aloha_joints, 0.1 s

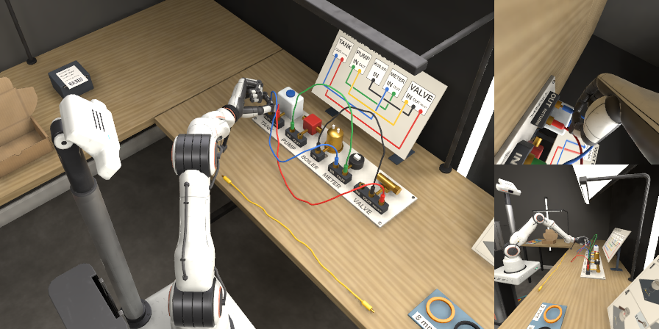R joints -52 37 94 63 -48 -106, 687 521 96, 93 -27 -23, 28 96 0, 0, tips 24 56 154, 27 75 156, 9 63 90, -14 59 80, -31 59 73. Torso joints 429. Base. Camera -172 -608 1373, 36 55 -75, 81 -58 -3
[-0.915, 0.644, 1.638, 1.103, -0.830, -1.852, 0.00, 0.024, 0.056, 0.154, 0.027, 0.075, 0.156, 0.009, 0.063, 0.090, -0.014, 0.059, 0.080, -0.031, 0.059, 0.073, 0.429, 0.000, 0.000, 0.000]

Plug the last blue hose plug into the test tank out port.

[-0.917, 0.656, 1.638, 1.099, -0.838, -1.839, 0.00, 0.025, 0.064, 0.150, 0.028, 0.066, 0.152, 0.009, 0.064, 0.089, -0.014, 0.061, 0.080, -0.030, 0.059, 0.073, 0.429, 0.000, 0.000, 0.000]
